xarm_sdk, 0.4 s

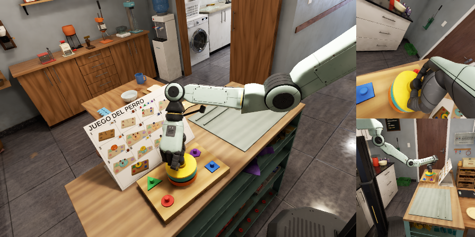R 671 243 1010, 0 0 -100, -15 99 0, 16, tips 22 31 128, 23 81 130, 8 52 89, -13 48 80. Base. Camera 388 665 1590, 42 -69 -59, -89 -43 -13
arm.set_servo_cartesian([670.9, 242.6, 1010.2, 179.8, 0.0, -171.5])
arm.set_gripper_position(121)
arm.move_thumb(22.2, 31.2, 128.3)
arm.move_index(22.8, 81.5, 130.3)
arm.move_middle(8.3, 51.9, 88.9)
arm.move_ring(-13.3, 48.0, 79.5)
base.move(0.0, 0.0, 0.0)

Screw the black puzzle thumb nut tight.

arm.set_servo_cartesian([670.8, 242.5, 1010.0, 179.9, 0.2, -177.8])
arm.set_gripper_position(100)
arm.move_thumb(22.1, 32.6, 127.7)
arm.move_index(23.1, 78.9, 129.1)
arm.move_middle(8.3, 52.0, 82.1)
arm.move_ring(-13.3, 48.4, 73.3)
base.move(0.0, 0.1, 0.0)
